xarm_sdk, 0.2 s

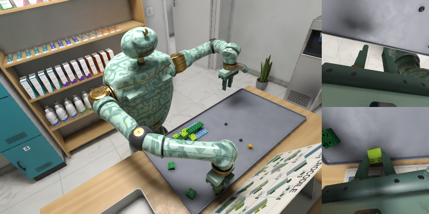R 666 -64 836, 1 -1 -100, -6 100 -1, 30. L 357 398 941, -1 0 -100, -7 -100 0, 35. Base. Camera 855 -390 1542, -66 42 -62, 61 78 -13
right.set_servo_cartesian([665.7, -63.8, 836.4, -179.3, 0.4, -176.4])
right.set_gripper_position(235)
left.set_servo_cartesian([357.1, 397.7, 940.8, 179.9, 0.3, -4.1])
left.set_gripper_position(267)
base.move(0.0, 0.0, 0.0)

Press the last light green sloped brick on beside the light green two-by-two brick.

right.set_servo_cartesian([652.4, -61.3, 863.7, -179.3, 0.3, -171.4])
right.set_gripper_position(0)
left.set_servo_cartesian([356.9, 397.5, 941.2, 179.9, 0.3, -4.1])
